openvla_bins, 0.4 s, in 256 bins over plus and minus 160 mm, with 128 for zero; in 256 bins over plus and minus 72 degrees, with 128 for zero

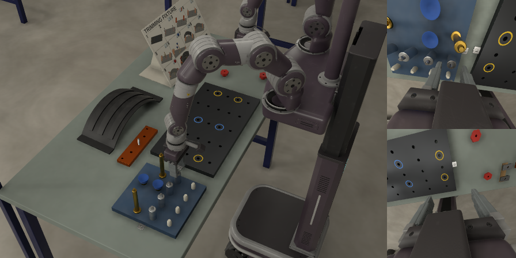R 215 -309 1884, 0 72 69, 45 -62 64, 94. L -58 143 1617, 0 72 70, 46 -62 64, 47. Base. Camera 1320, 0 -72 -69

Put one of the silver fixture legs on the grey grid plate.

128 128 128 128 128 128 255 128 151 151 128 128 128 127 128 128 128
